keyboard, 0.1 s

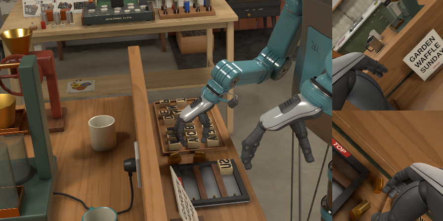R 42 788 1387, 1 100 1, -99 1 -11, 43, tips 15 18 125, 21 75 126, 4 76 125. L 186 541 867, 0 100 0, 100 0 2, 96, tips 15 12 123, 21 -106 124, 4 -106 125. Base. Camera 853, -2 44 90, 100 5 0

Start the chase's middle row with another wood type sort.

R> a13 f3 w15 e1
